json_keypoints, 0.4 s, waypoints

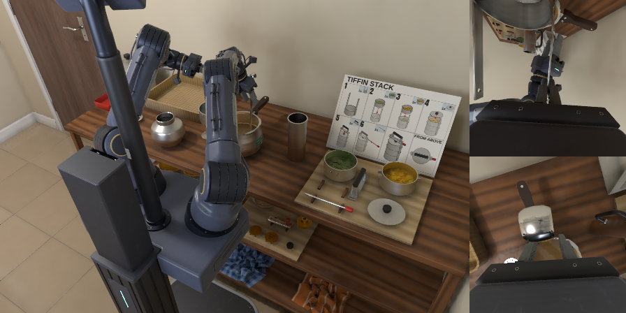R 649 53 184, 30 -18 -94, -26 -96 10, 44. L 589 175 311, 32 -90 -31, 94 34 0, 3. Base. Camera -536 -653 1012, 64 44 -63, 52 -85 -7
{"right": {"points": [612.8, 74.7, 296.9, 657.2, 83.9, 181.2, 640.3, 22.1, 187.7]}, "left": {"points": [550.7, 282.3, 348.1, 600.1, 178.7, 311.1, 578.6, 171.0, 311.2]}, "base": [0.0, 0.0, 0.000]}

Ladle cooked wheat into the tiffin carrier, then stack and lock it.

{"right": {"points": [612.8, 75.0, 296.2, 650.9, 62.7, 182.6, 645.6, 43.5, 184.7]}, "left": {"points": [550.9, 282.5, 348.4, 599.4, 178.6, 311.4, 579.4, 171.4, 311.6]}, "base": [0.1, 0.0, 0.000]}
